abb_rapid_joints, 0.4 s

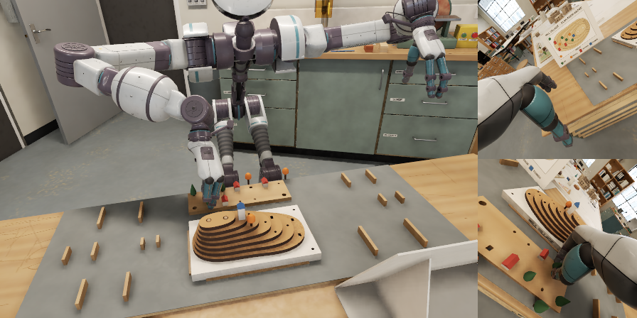R joints 141 53 -114 117 -126 64 -116, 755 -217 823, 3 -17 -99, 99 14 0, 4, tips 21 39 153, 24 73 155, 8 54 85. L joints 75 93 -16 122 84 -76 32, 605 474 1041, 0 0 -100, -100 0 0, 119, tips 21 14 152, 30 -130 154, 6 -130 154. Torso joints 280. Base. Camera 1500 -213 1393, -85 10 -51, 15 99 -6
T_ROB_R: MoveAbsJ [141.1,53.5,-113.9,117.4,-126.4,64.1,-115.8], vmax, fine, tool0;
T_ROB_R: g_MoveTo 3.7;
T_ROB_R: Set_thumb [20.8,39.3,152.8];
T_ROB_R: Set_index [23.9,72.6,155.4];
T_ROB_R: Set_middle [8.4,54.3,84.7];
T_ROB_L: MoveAbsJ [75.3,92.6,-16.5,121.6,84.5,-76.3,31.6], vmax, fine, tool0;
T_ROB_L: g_MoveTo 119.0;
T_ROB_L: Set_thumb [21.4,13.5,151.9];
T_ROB_L: Set_index [29.9,-129.6,153.6];
T_ROB_L: Set_middle [5.8,-130.1,154.5];
Set_torso [280.2];
Set_base [0.0,0.0,0.0];

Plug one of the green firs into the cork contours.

T_ROB_R: MoveAbsJ [143.1,53.5,-114.0,117.6,-124.4,64.3,-117.0], vmax, fine, tool0;
T_ROB_R: g_MoveTo 0.0;
T_ROB_R: Set_thumb [22.6,48.9,150.2];
T_ROB_R: Set_index [25.7,60.2,151.6];
T_ROB_R: Set_middle [8.4,54.5,79.8];
T_ROB_L: MoveAbsJ [75.2,93.1,-16.8,121.7,84.6,-75.8,31.7], vmax, fine, tool0;
Set_torso [281.5];
Set_base [0.1,0.0,0.0];
